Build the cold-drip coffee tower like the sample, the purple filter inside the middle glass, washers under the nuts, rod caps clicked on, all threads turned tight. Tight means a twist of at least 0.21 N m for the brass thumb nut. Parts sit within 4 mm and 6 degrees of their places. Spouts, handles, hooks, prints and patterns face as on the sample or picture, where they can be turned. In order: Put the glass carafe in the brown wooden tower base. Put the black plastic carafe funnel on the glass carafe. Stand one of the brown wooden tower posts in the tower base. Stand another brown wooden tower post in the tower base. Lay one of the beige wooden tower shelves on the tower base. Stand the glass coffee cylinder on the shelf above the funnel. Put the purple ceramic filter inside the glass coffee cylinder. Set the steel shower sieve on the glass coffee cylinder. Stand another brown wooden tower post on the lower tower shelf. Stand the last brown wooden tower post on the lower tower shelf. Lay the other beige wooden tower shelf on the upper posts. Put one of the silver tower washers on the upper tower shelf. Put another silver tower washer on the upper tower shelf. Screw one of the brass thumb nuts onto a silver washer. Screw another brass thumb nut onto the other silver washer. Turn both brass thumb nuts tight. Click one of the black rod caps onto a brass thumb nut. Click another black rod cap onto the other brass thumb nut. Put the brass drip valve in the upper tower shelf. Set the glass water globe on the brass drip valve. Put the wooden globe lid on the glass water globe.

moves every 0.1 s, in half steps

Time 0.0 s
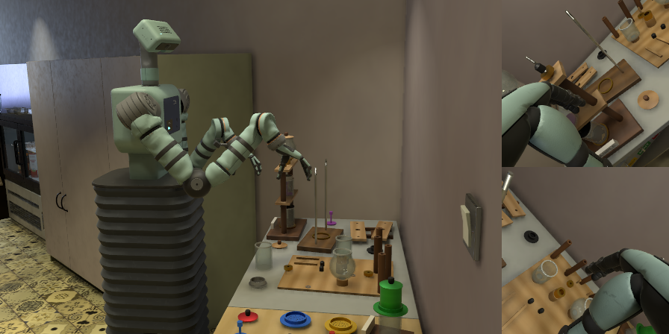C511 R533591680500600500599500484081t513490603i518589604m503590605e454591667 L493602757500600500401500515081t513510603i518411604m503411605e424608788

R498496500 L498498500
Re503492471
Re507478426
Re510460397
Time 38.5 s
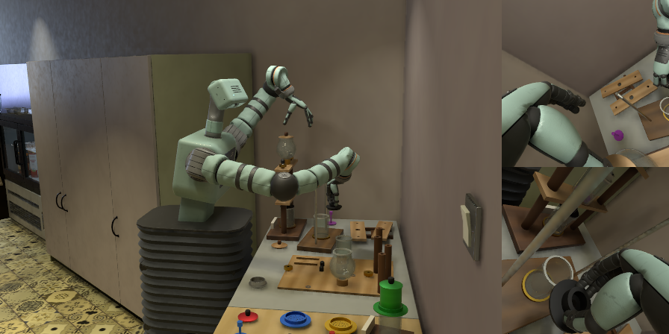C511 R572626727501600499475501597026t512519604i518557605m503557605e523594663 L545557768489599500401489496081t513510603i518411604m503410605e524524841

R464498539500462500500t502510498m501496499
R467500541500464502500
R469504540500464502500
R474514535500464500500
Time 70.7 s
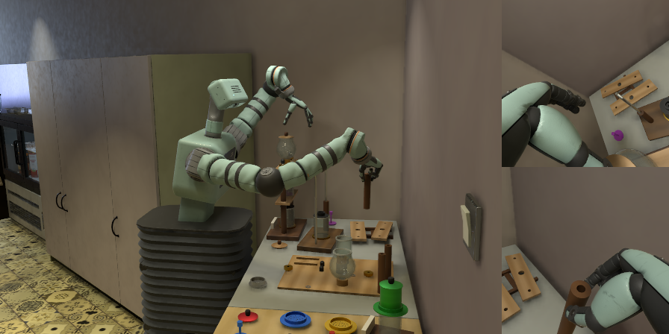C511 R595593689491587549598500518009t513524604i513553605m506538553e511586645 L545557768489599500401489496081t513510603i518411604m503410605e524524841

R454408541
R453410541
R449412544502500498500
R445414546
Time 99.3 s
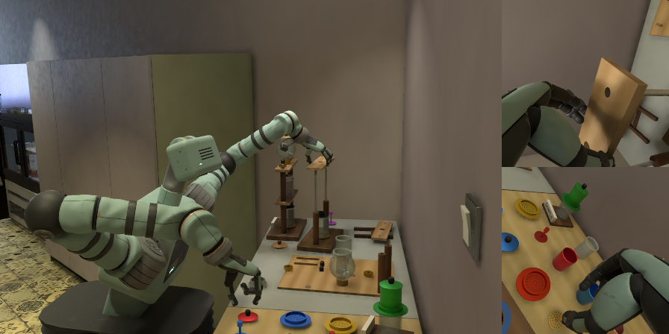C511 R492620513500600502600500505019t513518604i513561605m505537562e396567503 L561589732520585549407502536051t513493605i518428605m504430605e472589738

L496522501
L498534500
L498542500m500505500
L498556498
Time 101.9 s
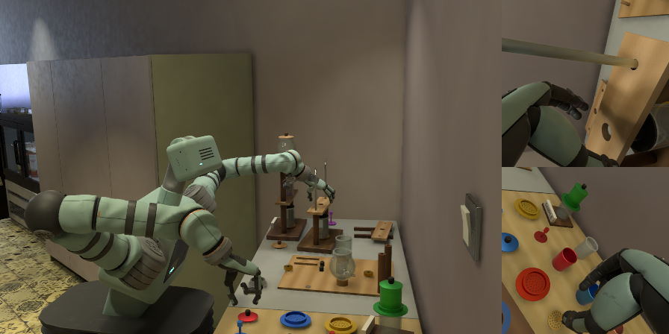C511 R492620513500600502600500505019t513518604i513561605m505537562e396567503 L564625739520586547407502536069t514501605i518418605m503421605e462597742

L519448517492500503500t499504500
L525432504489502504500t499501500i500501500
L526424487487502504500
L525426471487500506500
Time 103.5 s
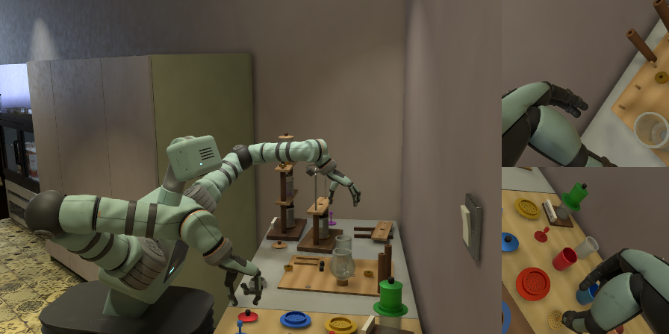C511 R492620513500600502600500505019t513518604i513561605m505537562e396567503 L576618687503600509406500535072t513503605i518419605m503418605e488581729

L494580454487498504500
L494576469489498504500
L497564482491498504500
L497548494492500503500
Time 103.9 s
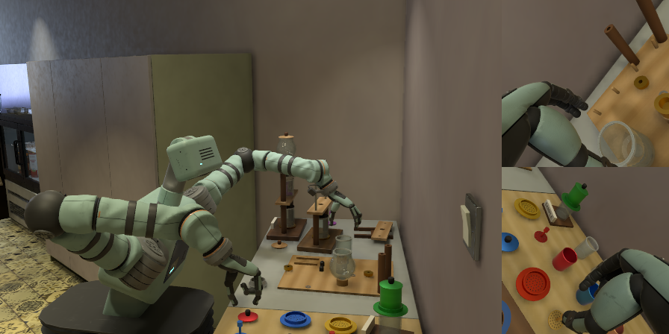C511 R492620513500600502600500505019t513518604i513561605m505537562e396567503 L575634680500600501406500534072t513503605i518419605m503418605e491584728

L498532498496500501500e506502497
L498516500e505496495
hold
hold
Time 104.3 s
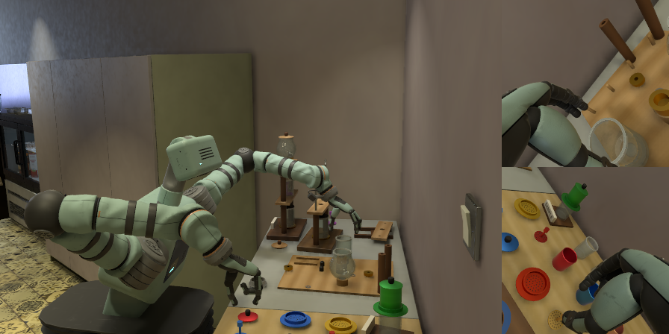C511 R492620513500600502600500505019t513518604i513561605m505537562e396566503 L575637680500600500406500534072t513503605i518419605m503418605e491584728

hold
hold
hold
L498498502
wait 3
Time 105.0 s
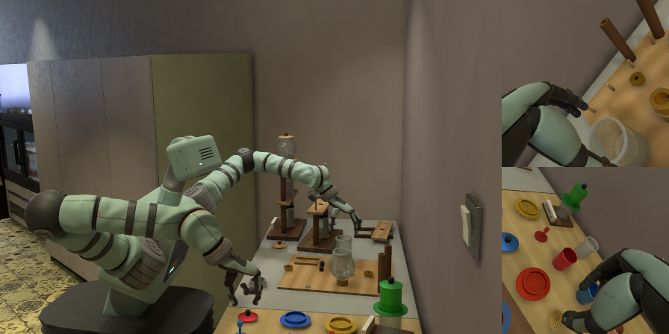C511 R492620513500600502600500505019t513518604i513561605m505537562e396566503 L575638680500600500406500534072t513503605i518419605m503418605e491584728

L498508500
L498522500
L498528500
L498526500
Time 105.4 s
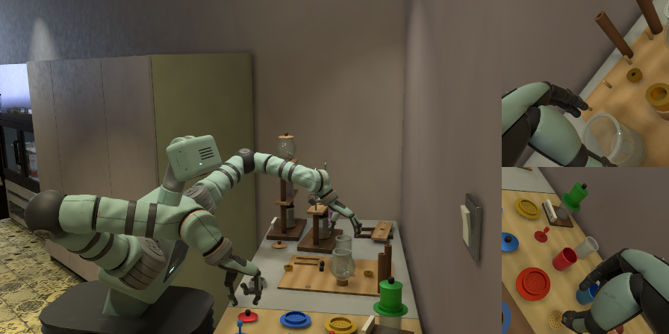C511 R492620513500600502600500505019t513518604i513561605m505537562e396566503 L575642681500600500406500534072t513503605i518419605m503418605e492585728

L498520500
L498514500
hold
hold
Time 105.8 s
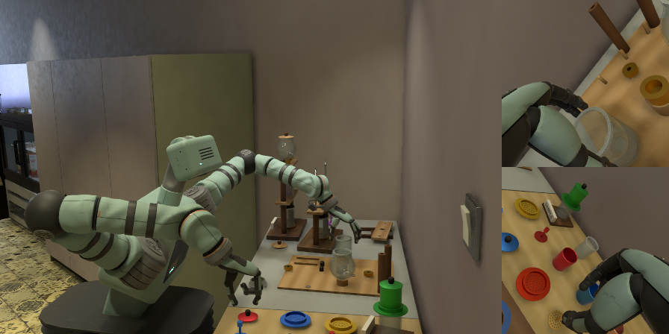C511 R492620513500600502600500505019t513518604i513561605m505537562e396566503 L575646681500600500406500534072t513503605i518419605m503418605e492586728

L498496500
hold
Lt500498500i500503500m500504501
Lt500495500i500505500m500506501
Li500505500
Lt500496500i500505500m500505500
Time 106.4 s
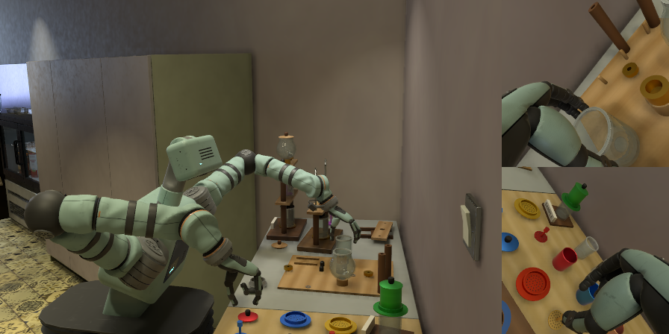C511 R492620513500600502600500505019t513518604i513561605m505537562e396566503 L575646681500600500406500534065t513500605i518422605m503423606e492586728

Lt500496500i500505500m500505500
Lt500496500i500505500m500505500
Lt500496500i500505500m500505500
Lt500496500i500505500m500505500
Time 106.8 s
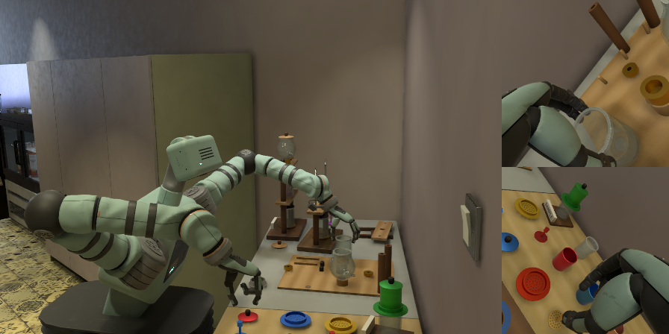C511 R492620513500600502600500505019t513518604i513561605m505537562e396566503 L575646681500600500406500534053t513495605i518429605m503429606e492586728

Lt500496500i500505500m500505500
Lt500499500i500501500m500501500
Lt500493500i500503500m500502499
Lt500487500i500507500m500503499
Lt500484499i500509499m500505499
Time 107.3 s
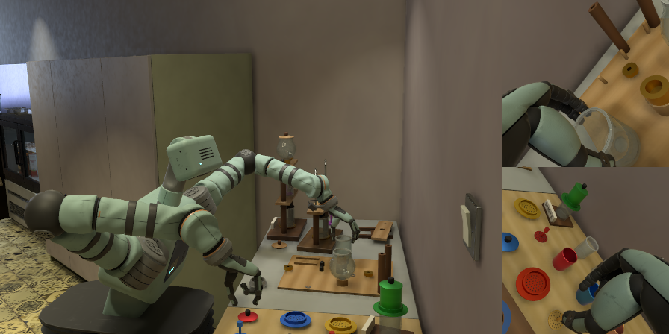C511 R492620513500600502600500505019t513518604i513561605m505537562e396566503 L575646681500600500406500534050t513493605i518431606m503431605e492586728

Li500509499
Lt501484499i499511499m501506499
hold
hold
L496484501
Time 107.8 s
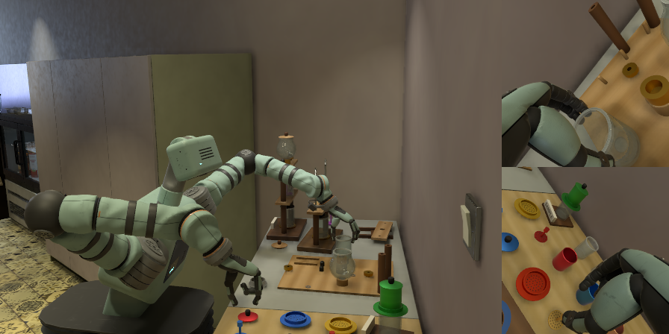C511 R492620513500600502600500505019t513518604i513561605m505537562e396566503 L575646681500600500406500534049t513493605i518431605m504431605e492586728

L498468500
L498454500500496500500
L499442506500492502500
L505426517500488500500
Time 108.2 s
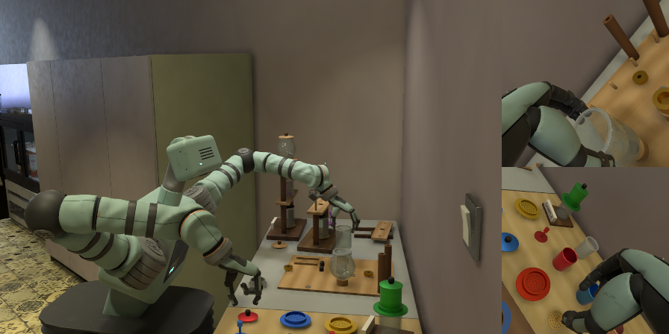C511 R492620513500600502600500505019t513518604i513561605m505537562e396566503 L576635682500600500405500530049t513493605i518431605m504431605e491584728

L510416531500486500500
L513414549500484500500
L511418561500482500500
L509422572500482500500
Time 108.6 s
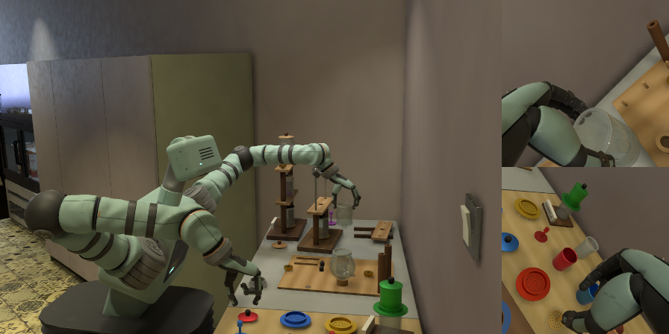C511 R492620513500600502600500505019t513518604i513561605m505537562e396566503 L578618693499600500402500518049t513493605i518431605m504431605e489582729

L504428581500484500500
L497434584502486500500
L489440587502486500500
L480448591502486500500
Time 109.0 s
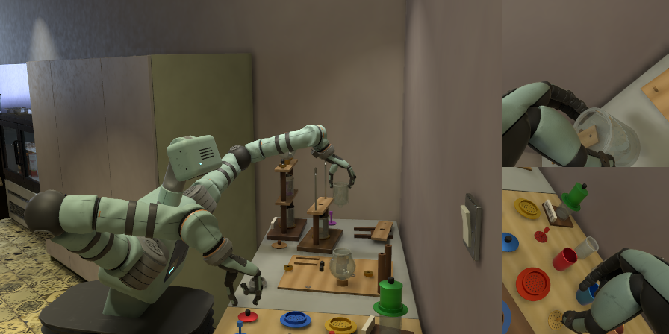C511 R492620513500600502600500505019t513518604i513561605m505537562e396566503 L577604712499600499400499507049t513493605i518431605m504431605e486582730

L472454592502488500500
L465464590502490500500t502484498i500510499m500506499
L461476586502490500500
L460490572500492500500
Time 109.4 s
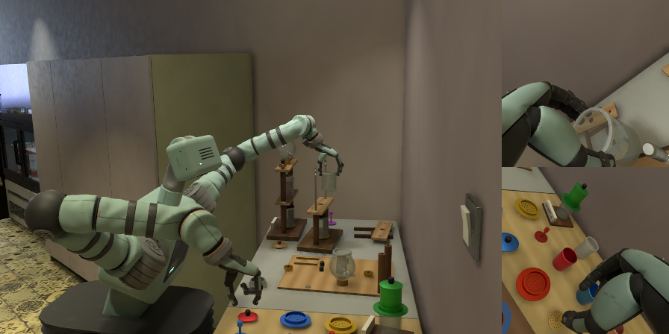C511 R492620513500600502600500505019t513518604i513561605m505537562e396566503 L570598731499600499400499499049t513493605i518431605m503432605e480584734

L463504555500494500500
L472520538502494500500
L479530520502496500500
L489532508
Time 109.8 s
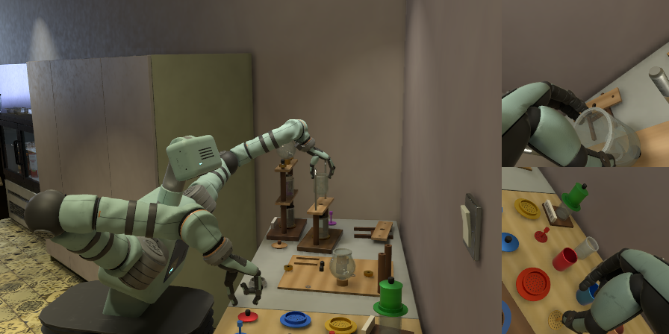C511 R492620513500600502600500505019t513518604i513561605m505537562e396566503 L564604739500600500400500495049t513493605i518431605m503432605e474588737

L496528501
L498516498
hold
hold
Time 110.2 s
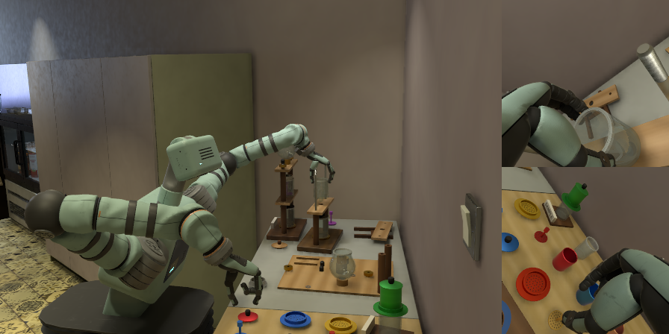C511 R492620513500600502600500505019t513518604i513561605m505537562e396566503 L564608739499600500400499496049t514493605i518431605m503432605e472589738

hold
hold
hold
L498494498
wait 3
L496506499
L496516499
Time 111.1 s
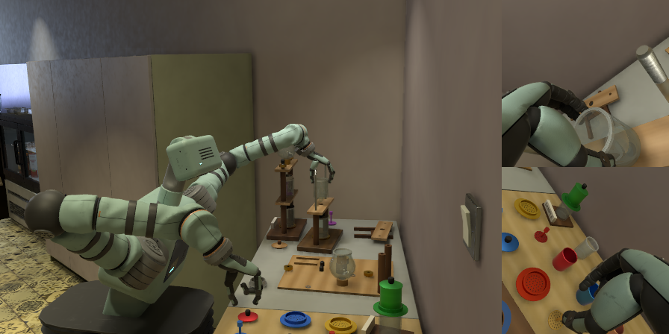C511 R492620513500600502600500505019t513518604i513561605m505537562e396566503 L564608739500600500400500496049t514493605i518431605m503432605e472589738

L496518499
L496516499
L498516498
L498514498
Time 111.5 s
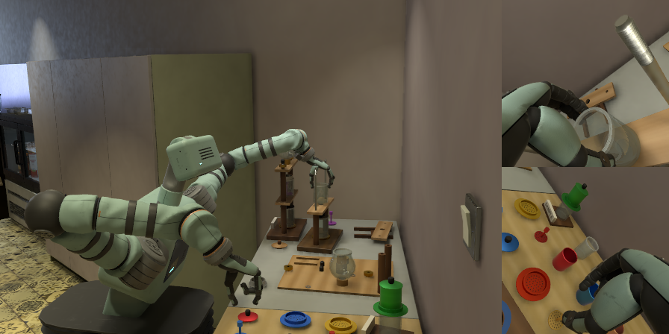C511 R492620513500600502600500505019t513518604i513561605m505537562e396566503 L564613739500600500400500496049t514493605i518431605m503432605e471590739

hold
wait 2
Lt500492500i500505500m500503500
Lt500501500i500501500m500501500
L498494500i500499500m500499500
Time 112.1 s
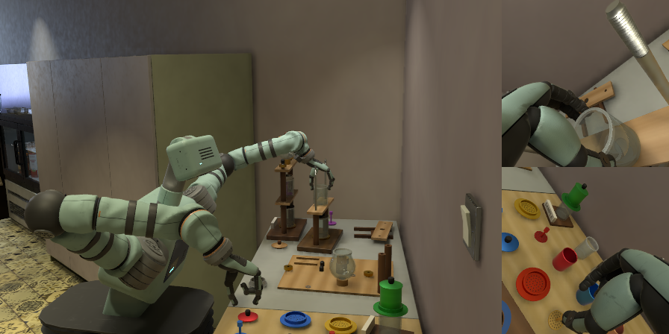C511 R492620513500600502600500505019t513518604i513561605m505537562e396566503 L564614739500600500400500496051t513495605i518431606m503431606e470591739

L498490500t500501500i500498500m500498500
L498476498t500501500i500498500m500497500
L497462496t500502500i500497500m500497500
L493454493500504500500t500507500i500491500m500491500
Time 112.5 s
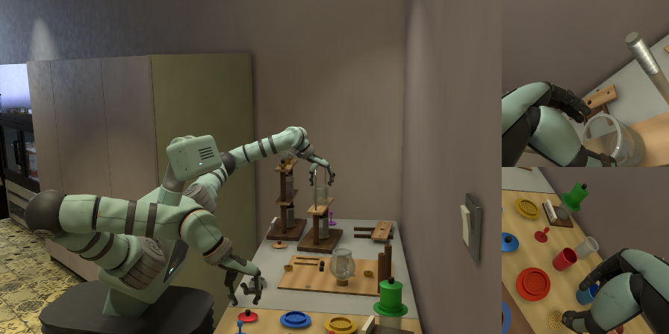C511 R492620513500600502600500505019t513518604i513561605m505537562e396566503 L564609738500600500400500496056t513497605i518428606m503428606e471590739

L489448484500510500500t500505500
L479448463500514500500
L469454441500518500500
L462460424500522500500t499500500
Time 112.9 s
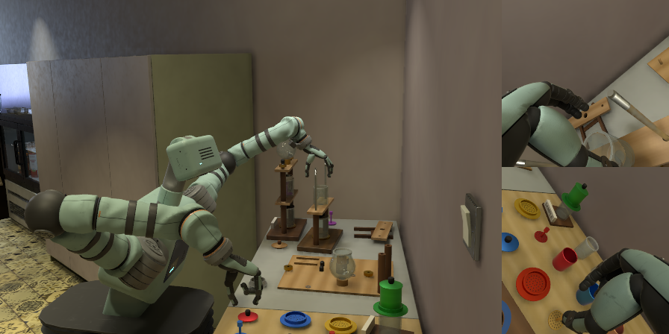C511 R492620513500600502600500505019t513518604i513561605m505537562e396566503 L559599729500600500400500508068t513501605i518420606m503421606e472589738

L457466410500524500500
L458472404500524500500
L460476402498522500500
L462478399498522502500
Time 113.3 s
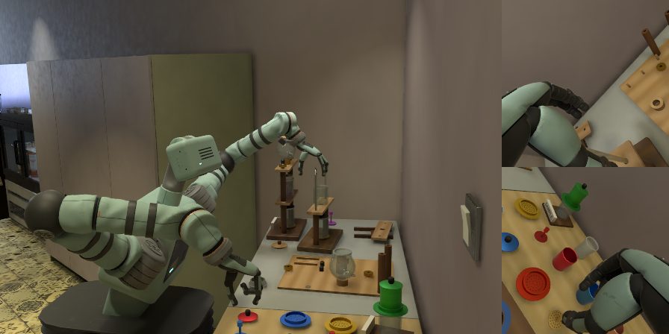C511 R492620513500600502600500505019t513518604i513561605m505537562e396566503 L551593708500600501403500525068t512501605i518420606m503421606e471588738

L464480399498522502500
L466482398498520500500
L468484400498518500500
L472486412498516500500
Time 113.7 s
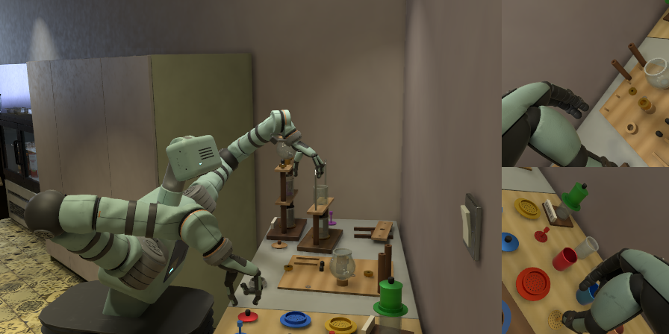C511 R492620513500600502600500505019t513518604i513561605m505537562e396566503 L545590686500600501408500538068t512501605i518420606m503421606e475585736

L476488425498512500500
L484490444498508500500
L489494463498506502500
L493496481
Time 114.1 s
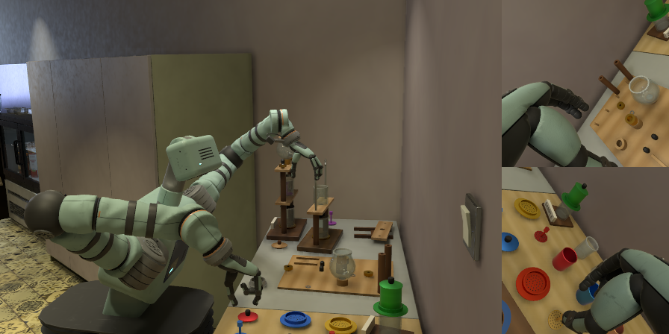C511 R492620513500600502600500505019t513518604i513561605m505537562e396566503 L542589675500600500410500544068t512501605i518420606m503421606e479582734

hold
hold
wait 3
L498498502
hold
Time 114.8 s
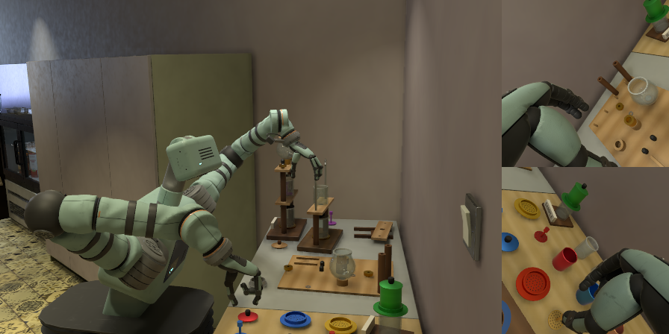C511 R492620513500600502600500505019t513518604i513561605m505537562e396566503 L542589675499600500410500544068t512501605i518420606m503421606e479582734

hold
hold
R496490501 L496490501500500498500
R494474501500500498500e499482494 L492474501e498480500
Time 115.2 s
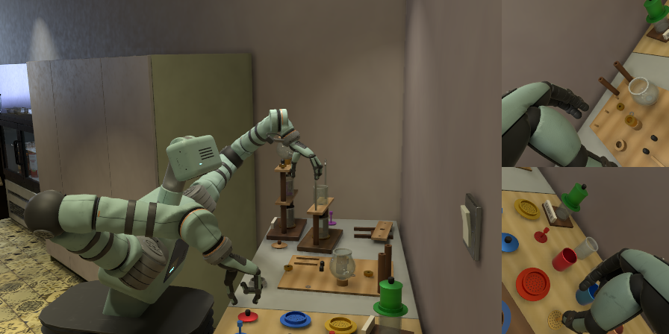C511 R492619513500600502600500505019t513518604i513561605m505537562e396566503 L542588675500600500410500544068t512501605i518420606m503421606e479582734

R494456501e498462488 L490456502500500498500e494460501
R492444501500500498500e501450486 L490444502e496450499
R494448499e505454483 L494446501e503452495
R500456498e509456482 L502454500e503456495
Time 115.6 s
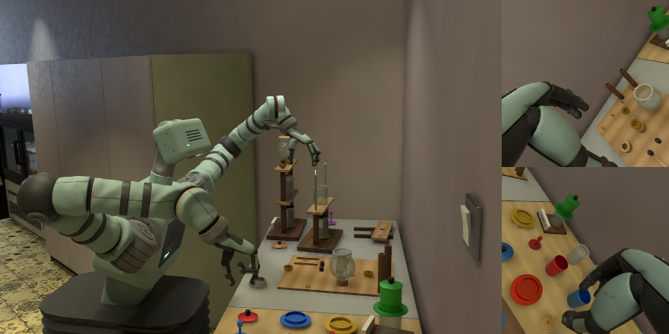C511 R491608513501600502600499505019t513518604i513561605m505537562e395557501 L540576676501600500410501544068t512501605i518420606m503421606e478573733

R502464500e511458484 L506464499e504460497
R502470500500500502500e511460484 L506472499e502464498
R502482500e513466483 L504484499e502472500
R500496500 L502496498500500502500
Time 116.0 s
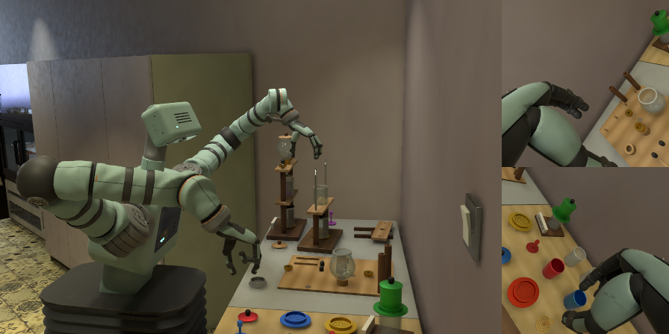C511 R492603513500600502600500505019t513518604i513561605m505537562e397548498 L542571675500600500410500544068t512501605i518420606m503421606e478565733

L500500500
hold
hold
hold
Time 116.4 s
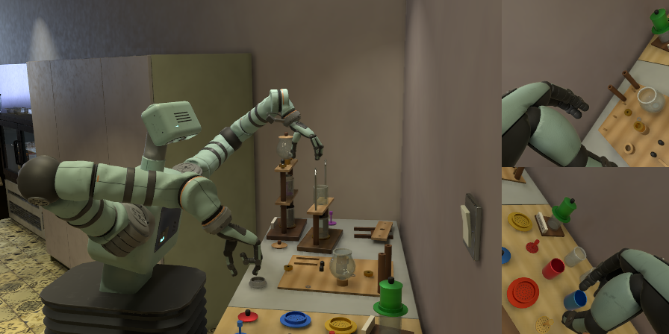C511 R492603513500600502600500505019t513518604i513561605m505537562e397548498 L542572675499600500410499544068t512501605i518420606m503421606e479565733

B500501500
B500506500
R498496500 B501513500
B501520500
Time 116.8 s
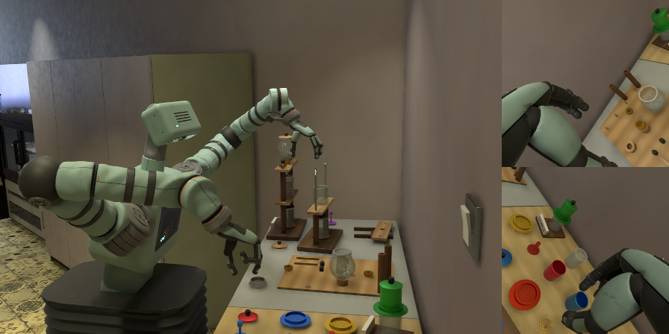C511 R493603516500600502600500505019t513518604i513561605m505537562e398548501 L543571678500600500410500544068t512501605i518420606m503421606e479565736

B502526500
B502533500
B502540499
B502545499
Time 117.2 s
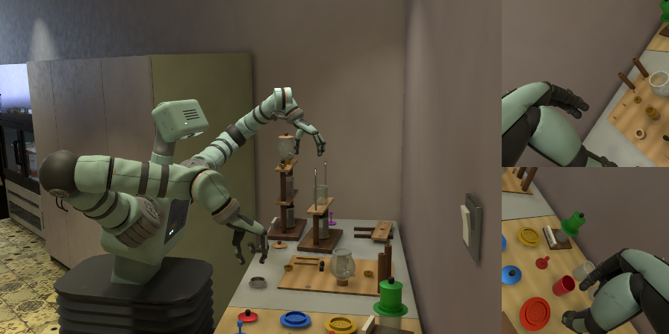C511 R497603531500600502600500505019t513518604i513561605m505537562e401548514 L547572693500600500410500544068t512501605i518420606m503421606e483565749

B503550500
B504555500
B504560500
B504563499
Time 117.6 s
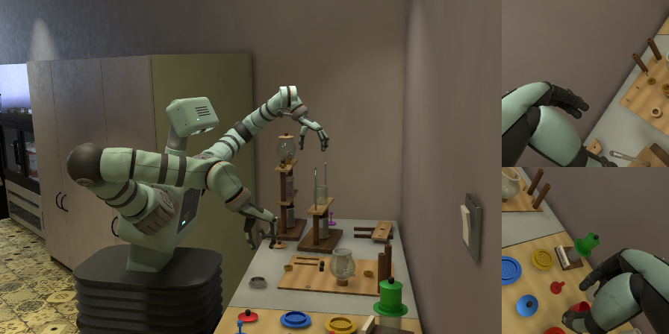C511 R504603555500600502600500505019t513518604i513561605m505537562e408548537 L554572717499600500410500544068t512501605i518420606m503421606e489565772

B504566499
B504568500
B504570500
B504571500
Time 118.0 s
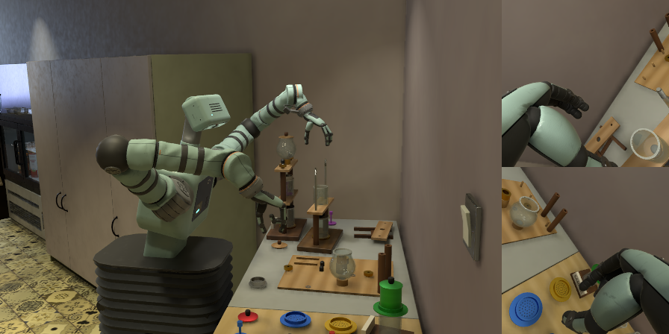C511 R511603585500600502600500505019t513518604i513561605m505537562e415548566 L562572747500600500410500544068t512501605i518420606m503421606e498565801

B504572499
B504572499
B504570500
B504568500
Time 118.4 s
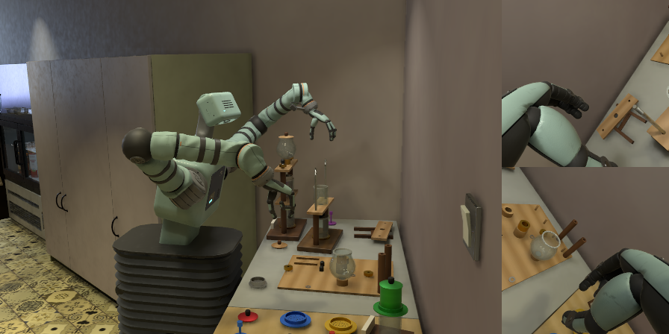C511 R520603615500600502600500505019t513518604i513561605m505537562e423548597 L571572777499600500410500544068t512501605i518420606m503421606e506565832

B504565499
B504562499
B504558500
B503554500
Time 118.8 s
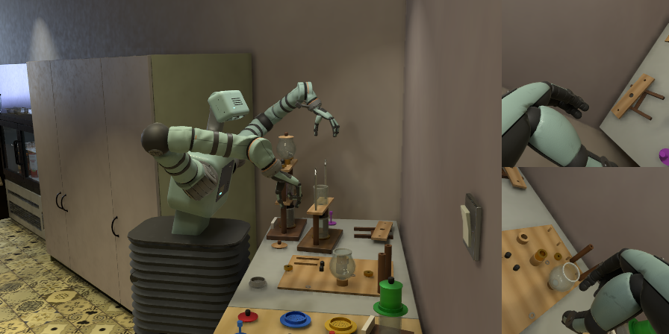C511 R527603641500600502600500505019t513518604i513561605m505537562e431548623 L578572803499600500410500544068t512501605i518420606m503421606e514565858

B503550500
B503544500
B502538500
B502531499
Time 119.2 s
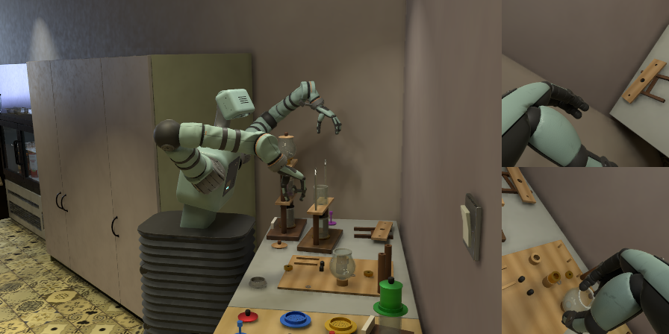C511 R532603659500600502600500505019t513518604i513561605m505537562e436548642 L583572821499600500410500544068t512501605i518420606m503421606e519565877

B501525499
B501518500
B501511500
hold
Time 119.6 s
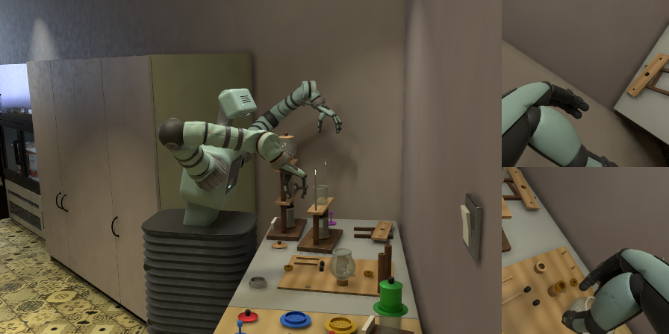C511 R534603666500600502600500504019t513518604i513561605m505537562e438548651 L585572828500600500410500544068t512501605i518420606m503421606e522565885

hold
hold
hold
hold
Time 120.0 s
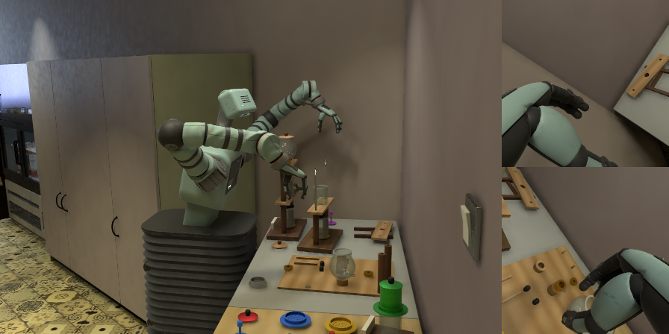C511 R533603665500600502600500504019t513518604i513561605m505537562e438548651 L585572826500600500410500544068t512501605i518420606m503421606e522565885

hold
hold
hold
hold
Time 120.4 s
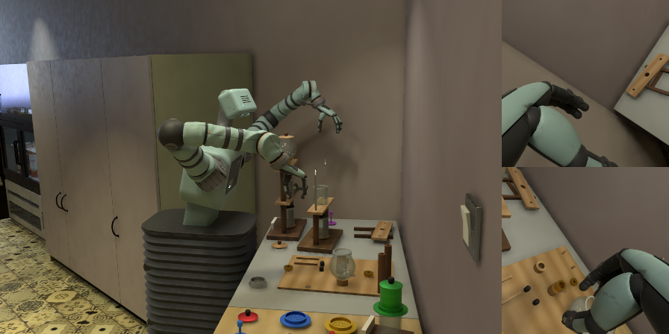C511 R533603665500600502600500504019t513518604i513561605m505537562e438548651 L585572827499600500410500544068t512501605i518420606m503421606e522565885

Li499499500m500501499
Lt500502500i498497500m500513497
Lt500506499i497494499m500531486
Lt500508499i496493498m501538467
